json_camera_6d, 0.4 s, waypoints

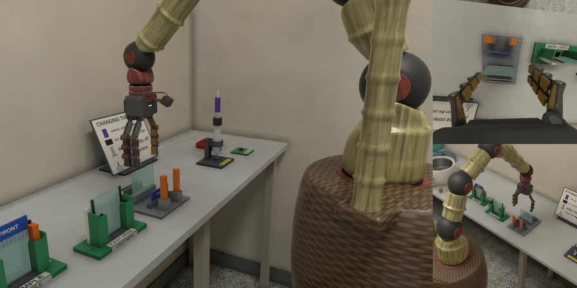R -205 38 1023, -1 97 26, -32 24 -91, 112. Camera 1266, 1 -96 -28
{"arm": {"position": [-0.205, 0.038, 1.023], "rotation": [0.946, 0.093, -0.311, -0.324, 0.244, -0.914], "gripper": 0.112}}

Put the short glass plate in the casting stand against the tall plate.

{"arm": {"position": [-0.202, 0.048, 1.045], "rotation": [0.946, 0.100, -0.309, -0.325, 0.248, -0.913], "gripper": 0.112}}
